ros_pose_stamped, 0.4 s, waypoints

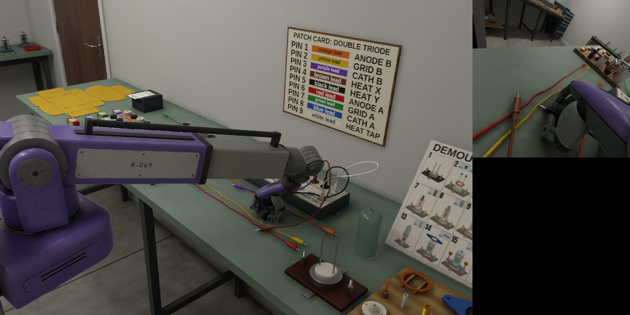R 610 -164 -6, -11 -7 -99, -18 98 -5, 0, tips 18 37 103, 19 59 102, 7 32 76, -8 29 70, -16 30 60. Base. Camera -275 -760 708, 70 57 -43, 63 -78 1
pose: {position: {x: 0.6104, y: -0.1637, z: -0.0061}, orientation: {x: 0.088, y: -0.994, z: 0.030, w: 0.057}}
gripper: {position: 0.0000}
thumb: {thumb_x: 0.0176, thumb_y: 0.0366, thumb_z: 0.1028}
index: {index_x: 0.0190, index_y: 0.0591, index_z: 0.1025}
middle: {middle_x: 0.0068, middle_y: 0.0321, middle_z: 0.0762}
ring: {ring_x: -0.0080, ring_y: 0.0290, ring_z: 0.0696}
little: {little_x: -0.0163, little_y: 0.0300, little_z: 0.0598}
base: {forward: 0.0000, left: 0.0000, turn_left: 0.000}

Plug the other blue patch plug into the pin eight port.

pose: {position: {x: 0.6104, y: -0.1646, z: 0.0006}, orientation: {x: 0.088, y: -0.994, z: 0.031, w: 0.057}}
thumb: {thumb_x: 0.0186, thumb_y: 0.0410, thumb_z: 0.1013}
index: {index_x: 0.0200, index_y: 0.0551, index_z: 0.1013}
middle: {middle_x: 0.0068, middle_y: 0.0316, middle_z: 0.0722}
ring: {ring_x: -0.0080, ring_y: 0.0282, ring_z: 0.0646}
little: {little_x: -0.0165, little_y: 0.0310, little_z: 0.0575}
base: {forward: -0.0001, left: -0.0001, turn_left: 0.000}
